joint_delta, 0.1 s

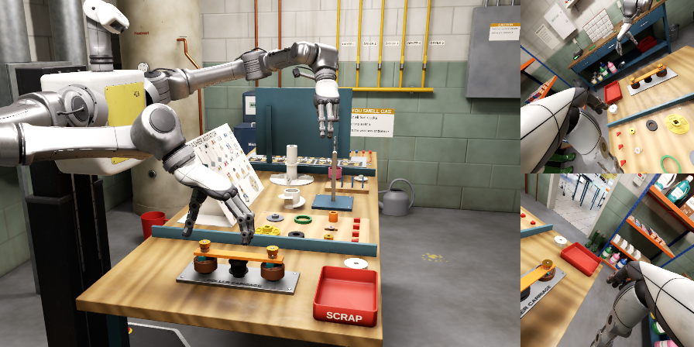R joints 15 91 -20 134 56 -62 58, 533 -414 980, 0 0 -100, 100 0 0, 104, tips 9 -10 133, 25 112 135, 7 113 135, -11 113 131. L joints 88 60 -68 95 114 -62 -23, 677 138 1093, 0 0 -100, -26 96 0, 104, tips 9 10 133, 26 -112 135, 6 -113 135, -11 -43 72. Torso joints 689. Base. Camera 812 -1201 1324, -23 94 -26, 97 23 -1

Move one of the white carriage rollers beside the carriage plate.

R500500500501500499501500 L500501500501500500500500t500500500r500500501 B499500508
